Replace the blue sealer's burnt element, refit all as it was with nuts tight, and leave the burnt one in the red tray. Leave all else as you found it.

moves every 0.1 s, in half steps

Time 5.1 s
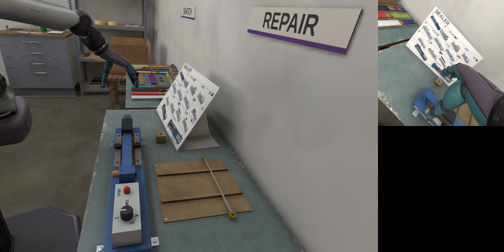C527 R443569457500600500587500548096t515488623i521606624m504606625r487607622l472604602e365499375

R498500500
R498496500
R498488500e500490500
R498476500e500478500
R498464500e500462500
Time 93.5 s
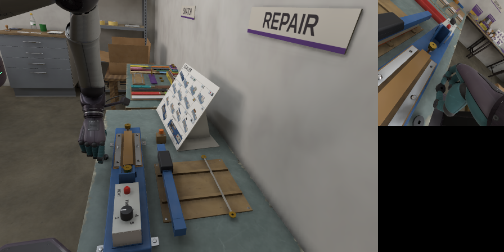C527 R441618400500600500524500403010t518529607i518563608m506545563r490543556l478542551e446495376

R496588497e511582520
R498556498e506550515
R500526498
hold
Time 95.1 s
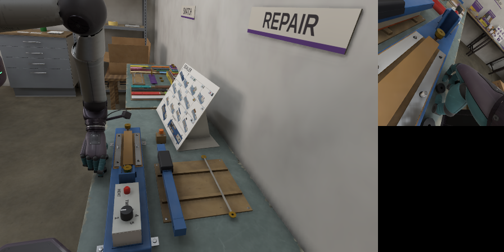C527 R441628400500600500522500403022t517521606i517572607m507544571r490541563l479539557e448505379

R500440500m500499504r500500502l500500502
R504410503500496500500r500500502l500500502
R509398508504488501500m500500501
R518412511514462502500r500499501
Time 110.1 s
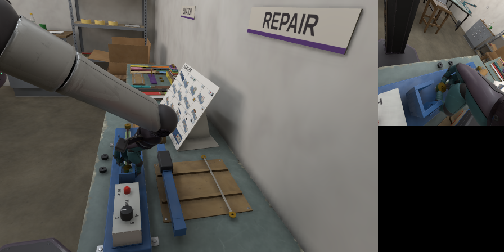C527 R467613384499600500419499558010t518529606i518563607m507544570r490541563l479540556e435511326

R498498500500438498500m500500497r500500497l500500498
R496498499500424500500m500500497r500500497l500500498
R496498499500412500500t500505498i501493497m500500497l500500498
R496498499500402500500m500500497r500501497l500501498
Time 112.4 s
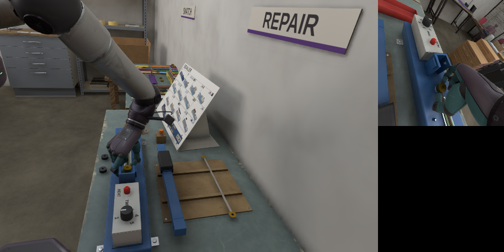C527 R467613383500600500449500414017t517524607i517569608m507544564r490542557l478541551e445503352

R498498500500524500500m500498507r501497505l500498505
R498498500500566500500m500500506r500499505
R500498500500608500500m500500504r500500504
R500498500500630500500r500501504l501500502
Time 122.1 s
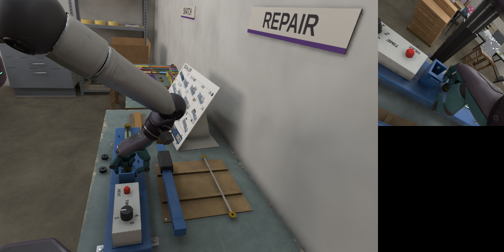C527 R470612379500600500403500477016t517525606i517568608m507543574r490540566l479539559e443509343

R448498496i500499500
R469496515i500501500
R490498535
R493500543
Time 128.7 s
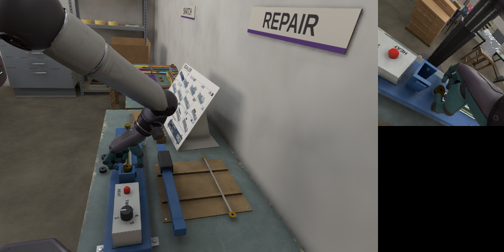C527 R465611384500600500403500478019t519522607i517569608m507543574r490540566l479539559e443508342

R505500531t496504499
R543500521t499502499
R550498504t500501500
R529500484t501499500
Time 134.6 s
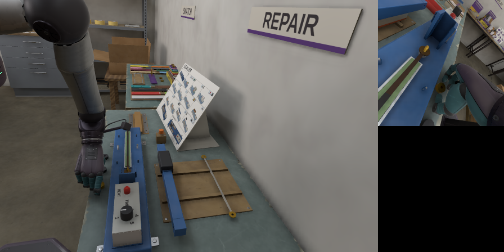C527 R445629381500600500523500403020t517522606i517571607m507544570r490540562l479539556e447507357

R500456498r500500502l500501503
R499426504500502500500m500499503r500500502
R500402512500504500500r500500502l500500502
R502404535500524500500r500500502l500500501e488438496
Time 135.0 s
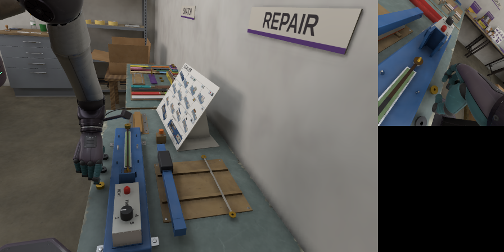C527 R445617382500600500521500402020t517522606i517571607m507543574r490540564l478540558e446499355

R506420566500556500500r500500502e498472514
R507442596500586500500l500500501e508510528
R507454619500604500500
R506462629500608500500
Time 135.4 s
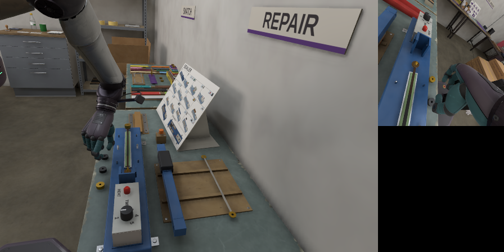C527 R447607398500600500474500403020t517522606i517571607m507543574r490540566l478540559e446497359

R507464631500610500500
R507470631500610500500l501499500
R509478631502610500500
R509486631502610500500
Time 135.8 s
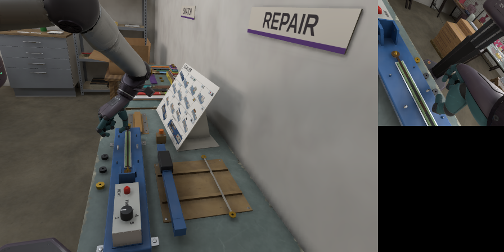C527 R448602420500600500422500438020t517522606i517571607m507543574r490540566l479539559e448503368

R511494631502608500500
R511498631502608500500
R512500629502610500500
R510514613500606500500
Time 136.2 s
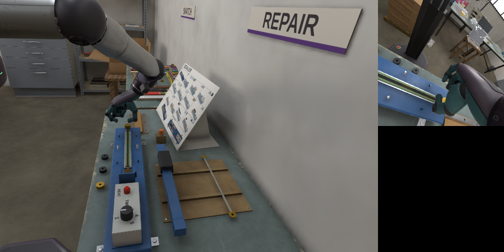C527 R450601443500600500400499496020t517522606i517571607m507543574r490540566l479539559e448510374

R508536586500600500500
R508554554500578498500
R504560525502548498500
R501550506
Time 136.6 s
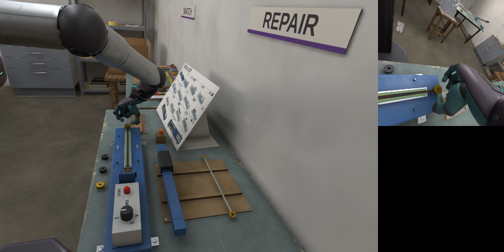C527 R451608452499600499406499535020t517522606i517571607m507543574r490540566l479539559e448515374

hold
R498512498
hold
hold
R498500498
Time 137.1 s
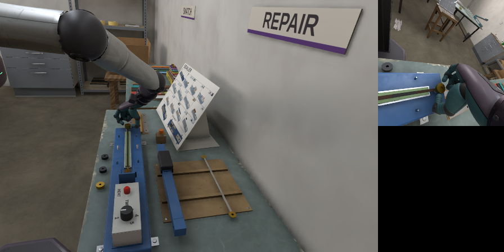C527 R451612452500600500407499538020t517522606i517571607m507543574r490540566l479539559e448518374

hold
hold
hold
R499498496
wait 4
Rt500505500i500495500
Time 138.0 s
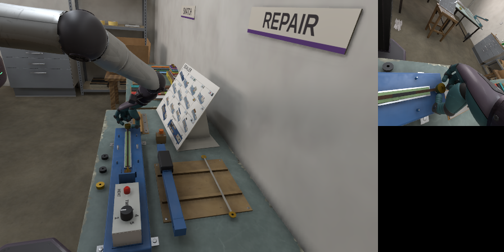C527 R451612452500600500407500538020t517522606i517571607m507543574r490540566l479539559e448518374

hold
Ri500495500
Ri500495500
Rt500501500i500495500
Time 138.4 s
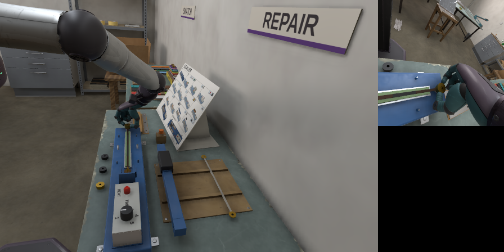C527 R451612452500600500407500538012t517527606i517565607m507543574r490540566l479539559e448518374

Rt500496500i501495500
Rt500500499i500499500
Rt501504499i501496498m500500499r500501498l500501499
Rt501509497i501494496m500500497r500500497l500500497
Rt501504499i501496498l501500497
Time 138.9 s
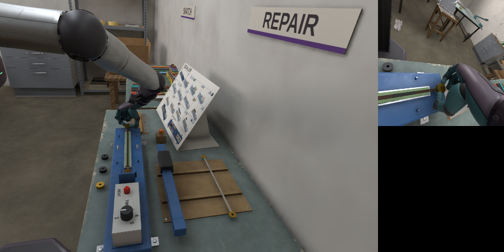C527 R451612452500600500407500538010t517528606i518563608m507543573r490540564l479539558e448518374

R500498498500490500500t500505499i501494498m500500497r500500497l501500497
R500498498500470500500m500500497r500500497
R498498498500448498500i501493497m500500497l500500498
R498500498500432498500m500500497r500500497l500500498
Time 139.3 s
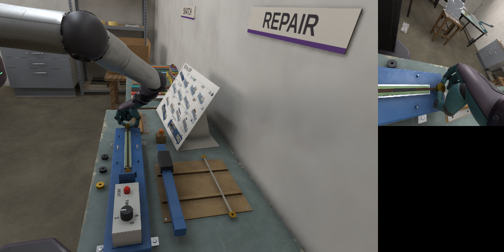C527 R451612452500600500403500525009t518529606i518563608m507543569r490540561l479539555e448519378

R498500498500416498500t500504498m500500497l500500498
R499500496500400500500i502492497m500500497r500501497l500501498
R499498496498386500500t500505497i502491496m500500497l500501498
R499498496498380500500t499506497i502490495m500501498
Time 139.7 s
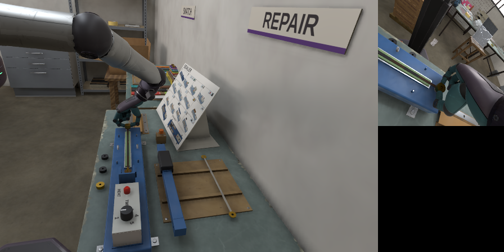C527 R451612452500600501404500472009t518530606i518564608m507543565r490541558l479540552e446519391

R499498496498378500500t499507497i501489495m500501498r499501499l500501499
R499498496500378500500m500501499
R499498496500378500500m500501499r500501499l500501499
R501498496500378498500r500501499
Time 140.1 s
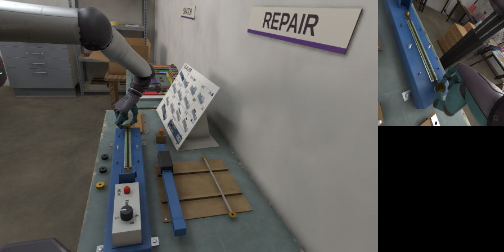C527 R450612451499600500445500416009t518530606i518564608m507545563r490541557l478541551e443516403

R501498496500378498500
R501498496500378498500
R501498496500400500500
R501498496500438500500
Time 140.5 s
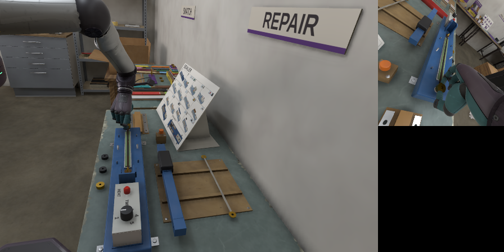C527 R450612451500600500504500400010t517530606i518564608m507545563r490542556l478542551e441509407

hold
hold
hold
R500500498500500500500t500505498i502491496r500501500
Rt500502499i501497499
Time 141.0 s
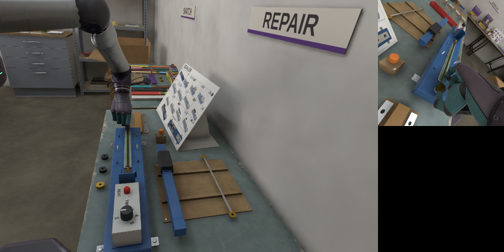C527 R451612451500600500523500403010t517530606i518564609m507545563r490542556l478542551e441507408

Rt500499500i500501500r500499500
Rt500496500i500503500r500499500
Rt500494501i499505499
Ri499504500
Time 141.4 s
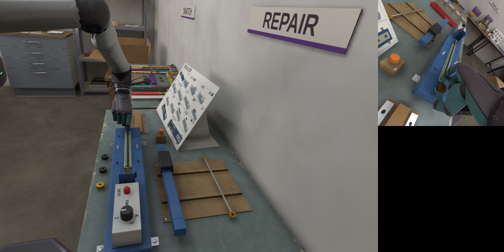C527 R451612451500600500523500403015t517526607i518566608m507545563r490542556l478542551e441507408

Rt500499500i499503500m500499503r500499502l500499501
Rm500499507r500499506l501498505
R496498499t500501499m500498507l501498505
R489498506i500500499m500499507l501498504
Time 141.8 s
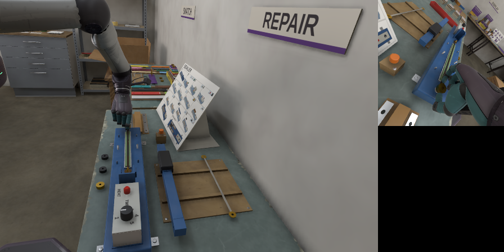C527 R451612451500600500523500403017t517525607i517569608m507544567r490540560l479540554e441507408

R484498514m499500505r500500502l500500504
R497498518r500500502
R518498515r500500502
R532498517m500500501r500500502l500500501
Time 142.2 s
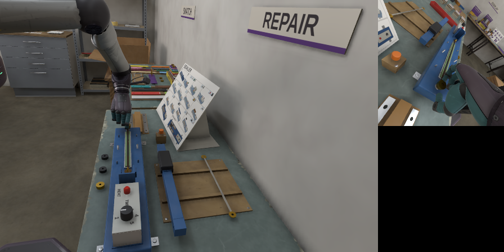C527 R450612453500600500523500403018t517525606i517572608m506543573r490540563l478539558e440508409

R534498516i501496499r500500502
R529500484i501495499
R520500451
R503498446i499500500
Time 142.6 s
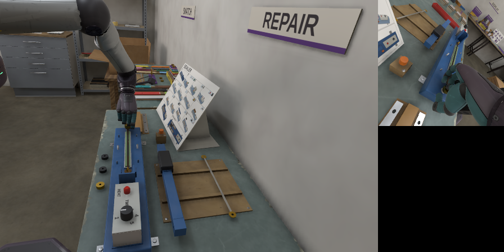C527 R455612454500600500523500403016t517525606i517568607m506543574r490540565l478539559e440509408

R483496467i500501500l501500501
R465496490
R457500493
R452500484
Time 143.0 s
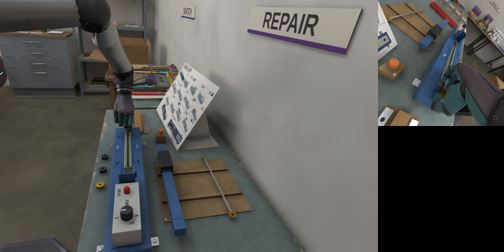C527 R453612449500600500523500403018t522523607i517569607m506543574r490540566l479539560e441506406

R455500481t494502499
R463500506t493503498
R477498539t495504498
R496500548t499501499
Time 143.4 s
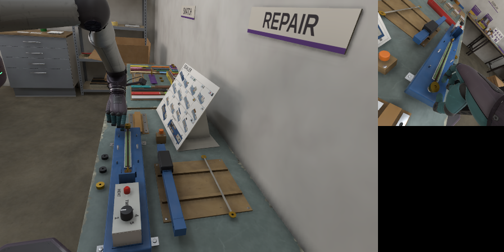C527 R446612449500600500523500403016t515525606i517569607m506543574r490540566l479539560e441506407

R516500529t501500500
R533500507
R542496503t502499501i500499500
R545498511
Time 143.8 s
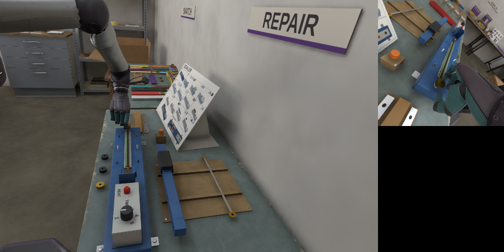C527 R450612453500600500522500403018t516525606i516573608m506543574r490540566l479539560e440508410

R538498514i501495499
R529498486
R520498451
R503498446i500501500
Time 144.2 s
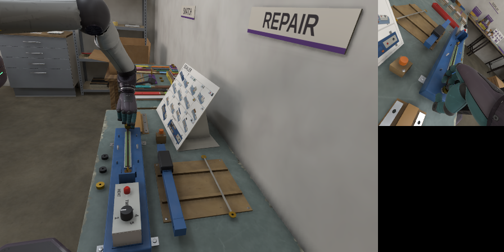C527 R455612454500600500523500403016t517524607i517568607m506543574r490540566l479539560e440508409

R483498467
R465498490
R457498493e503502494
R452498484t497501499e503498492
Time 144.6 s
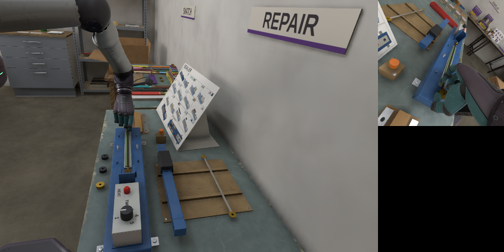C527 R452612449500600500523500403018t522523607i517569608m506543574r490540566l479539560e441506406

R457500479t494502499
R465502506t493504498
R477500539
R494498548t500502499
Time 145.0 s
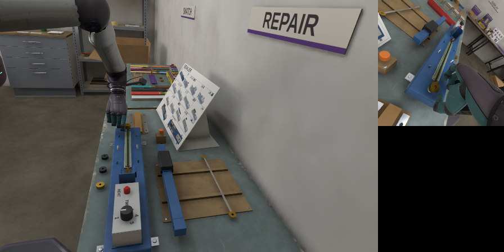C527 R446612449500600500523500403016t515525606i517569608m506543574r490540566l479539560e441507407

R514498529t502500500
R533498507
R542498503i500499500
R545498511
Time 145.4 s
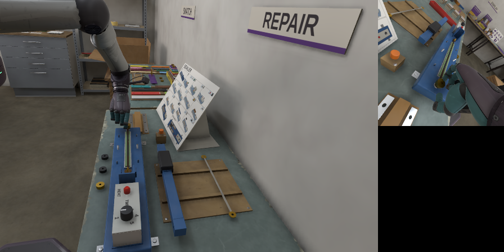C527 R449612453500600499523500403017t517525606i516572608m506543574r490540566l479539560e440508409

R538498514i501495499
R529498486
R520498451
R503498446i500501500
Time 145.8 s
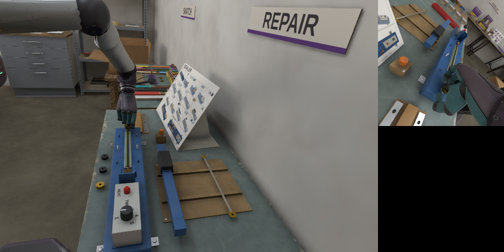C527 R455612453500600500523500403016t517525606i517568608m506543574r490540566l479539560e441508408

R483498467
R465498490
R455500493t499500500
R452500484
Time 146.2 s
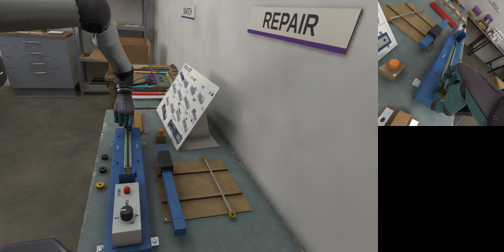C527 R453612449500600500523500403018t522524607i517569608m506543574r490540566l479539560e442506406

R455500481t494501499
R463500506t493503498
R477498539t495504498
R496498548t499502499
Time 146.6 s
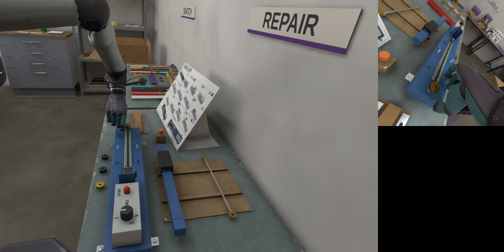C527 R446612449500600500523500403017t516525606i517569608m506543574r490540566l479539560e441506407

R516500529t501500500
R531500507
R542498503i500499500
R544498513
